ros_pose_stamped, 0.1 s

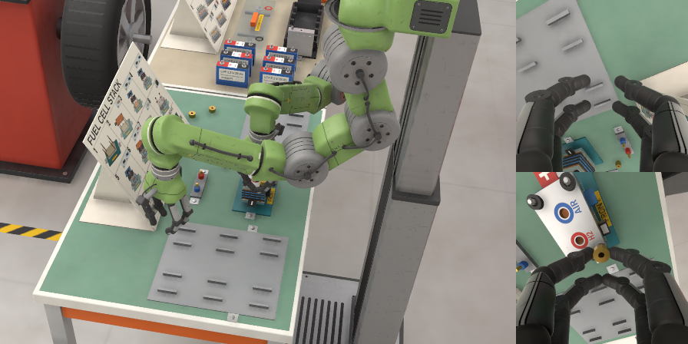R 256 117 93, -1 0 -100, -92 39 1, 15, tips 19 -16 147, 18 15 147, -18 6 143, -18 -7 143. L 445 296 107, 2 1 -100, 91 -42 2, 28, tips 18 22 147, 18 -22 147, -18 -22 147, -18 22 146. Base. Camera 117 1385 1296, 8 -73 -67, -99 -16 5
right_pose: {position: {x: 0.2562, y: 0.1172, z: 0.0930}, orientation: {x: 0.551, y: -0.835, z: -0.003, w: 0.004}}
right_gripper: {position: 0.0150}
right_thumb: {thumb_x: 0.0188, thumb_y: -0.0157, thumb_z: 0.1467}
right_index: {index_x: 0.0184, index_y: 0.0153, index_z: 0.1471}
right_middle: {middle_x: -0.0184, middle_y: 0.0064, middle_z: 0.1434}
right_ring: {ring_x: -0.0184, ring_y: -0.0067, ring_z: 0.1434}
left_pose: {position: {x: 0.4446, y: 0.2956, z: 0.1069}, orientation: {x: 0.843, y: 0.539, z: 0.013, w: 0.002}}
left_gripper: {position: 0.0279}
left_thumb: {thumb_x: 0.0184, thumb_y: 0.0220, thumb_z: 0.1465}
left_index: {index_x: 0.0184, index_y: -0.0219, index_z: 0.1465}
left_middle: {middle_x: -0.0184, middle_y: -0.0221, middle_z: 0.1467}
left_ring: {ring_x: -0.0184, ring_y: 0.0219, ring_z: 0.1464}
base: {forward: 0.0000, left: 0.0000, turn_left: 0.000}

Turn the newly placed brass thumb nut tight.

right_pose: {position: {x: 0.2557, y: 0.1174, z: 0.0940}, orientation: {x: 0.570, y: -0.821, z: 0.000, w: 0.006}}
right_gripper: {position: 0.0015}
right_thumb: {thumb_x: 0.0183, thumb_y: -0.0146, thumb_z: 0.1462}
right_index: {index_x: 0.0184, index_y: 0.0139, index_z: 0.1466}
right_middle: {middle_x: -0.0184, middle_y: 0.0063, middle_z: 0.1433}
right_ring: {ring_x: -0.0184, ring_y: -0.0067, ring_z: 0.1433}
left_pose: {position: {x: 0.4445, y: 0.2954, z: 0.1070}, orientation: {x: 0.843, y: 0.539, z: 0.014, w: 0.002}}
left_gripper: {position: 0.0280}
left_thumb: {thumb_x: 0.0184, thumb_y: 0.0221, thumb_z: 0.1472}
left_index: {index_x: 0.0184, index_y: -0.0222, index_z: 0.1466}
left_middle: {middle_x: -0.0184, middle_y: -0.0222, middle_z: 0.1462}
left_ring: {ring_x: -0.0184, ring_y: 0.0223, ring_z: 0.1465}
